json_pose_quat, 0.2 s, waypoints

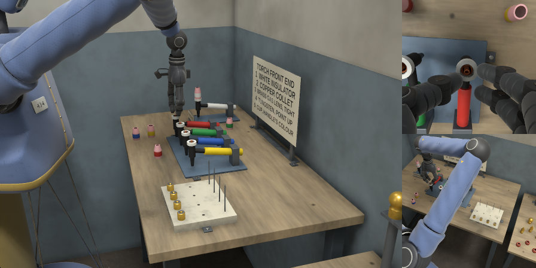R 564 220 136, -4 3 -100, -30 95 4, 15, tips 0 -19 177, 15 19 179, -15 18 178. Base. Camera 731 -1221 611, -5 93 -37, 100 4 -2
{"arm": {"position": [0.564, 0.220, 0.136], "rotation": [0.018, 0.150, -0.988, -0.019], "gripper": 0.015, "thumb": [0.000, -0.019, 0.177], "index": [0.015, 0.019, 0.179], "middle": [-0.015, 0.018, 0.178]}, "base": [0.000, 0.000, 0.000]}

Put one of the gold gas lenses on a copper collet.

{"arm": {"position": [0.566, 0.190, 0.156], "gripper": 0.028, "thumb": [0.000, -0.026, 0.177], "index": [0.015, 0.024, 0.178], "middle": [-0.015, 0.025, 0.178]}}
